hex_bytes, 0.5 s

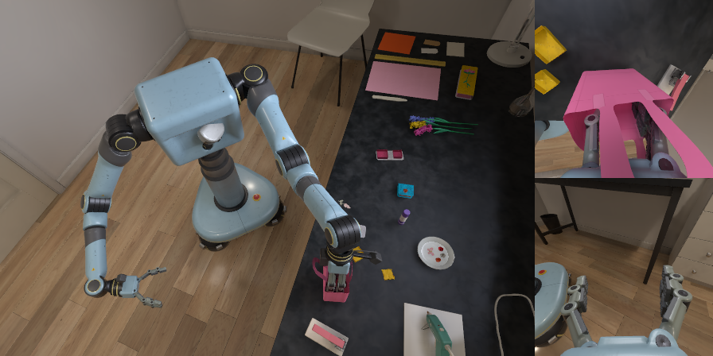R -519 1106 280, 95 30 5, 8 -8 -99, 104. L 82 907 226, -5 96 -26, -11 -27 -96, 30. Camera 1724, -10 83 55, 99 12 0

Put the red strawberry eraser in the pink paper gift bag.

8008008018008008000008017F78078008008009D9
